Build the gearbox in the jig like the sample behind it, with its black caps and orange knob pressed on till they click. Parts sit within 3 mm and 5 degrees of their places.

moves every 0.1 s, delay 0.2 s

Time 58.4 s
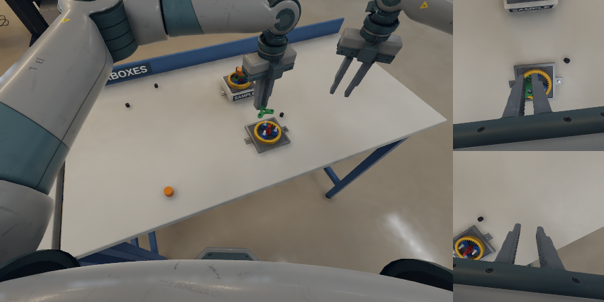C558 R586611373500600500594500467032e638547306 L527621364500600500592500539013e445549344

hold
hold
hold
hold
hold
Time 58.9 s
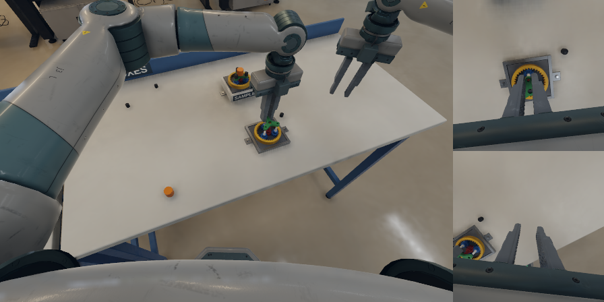C558 R586611373500600500594500467032e638547306 L531627361500600500593500536013e448552344

L500500499
L500502498
L500505498
L499507498
L499509498500499500500
L499510499
L499510499
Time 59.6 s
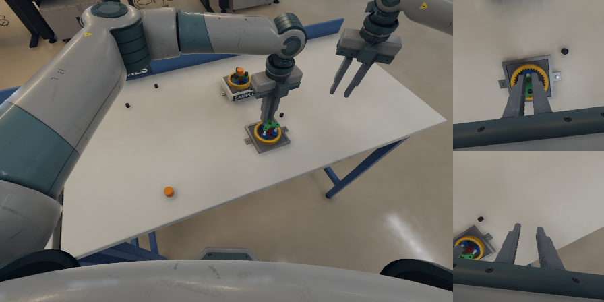C558 R586611373500600500594500467032e638547306 L531629361500600500593500536013e448553344

L499509499
L499508499
L499507499
L499505499
hold
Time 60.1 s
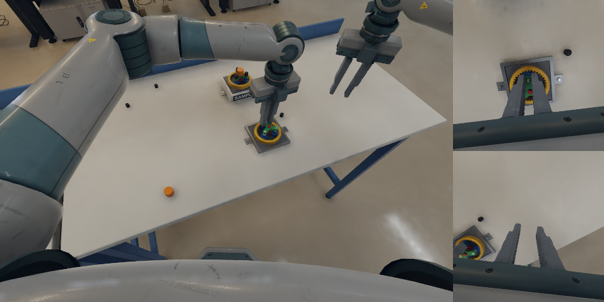C558 R586611373500600500594500467032e638547306 L531633361500600500593500536013e448556344

hold
hold
L499500498500500500510
L499500498500500500507
hold
L499499499
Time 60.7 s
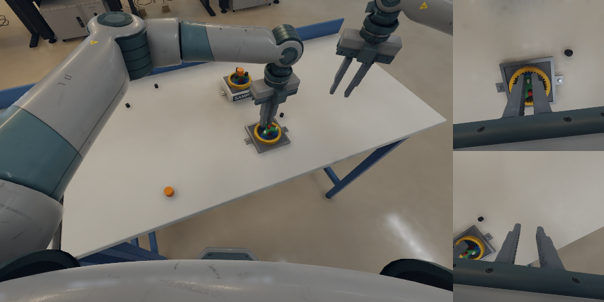C558 R586611373500600500594500467032e638547306 L531634361500600500593500536023e448557344

L499496499
L499492499
L499486499
L499480499
R495501499 L493477501
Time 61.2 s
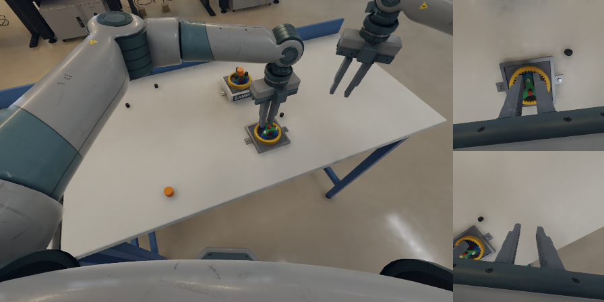C558 R586611373500600500594500467032e638547306 L531633361500600500593500536020e448556344

R486504500 L482476503
R474508502 L466480507e470487502
R463512504 L450486510e456489502
R453515505 L438492513500500500512
R446518506 L432496514
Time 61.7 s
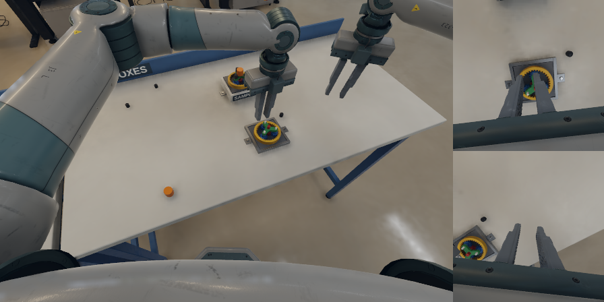C558 R580613374500600500594500467032e635548309 L523625363500600500593500537020e440551344

R443521506 L429498515
R443525506 L428499515
R447529505 L428499515e441500489
R454531504 L428499515e441499486
R464530503 L428499515e444498484
